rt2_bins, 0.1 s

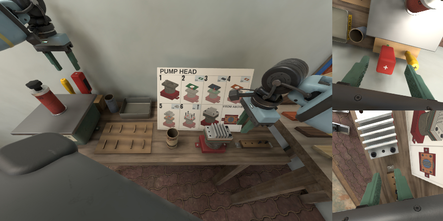R 543 -122 935, 1 1 -100, 92 40 1, 26. L 461 615 1051, 1 0 -100, -43 90 0, 68. Base. Head 24 47. Camera 191 33 1297, 62 28 -73, 41 -91 0

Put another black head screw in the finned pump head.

0 136 113 121 128 128 128 195 128 128 128 128 128 128 98 128 128 128 128 128
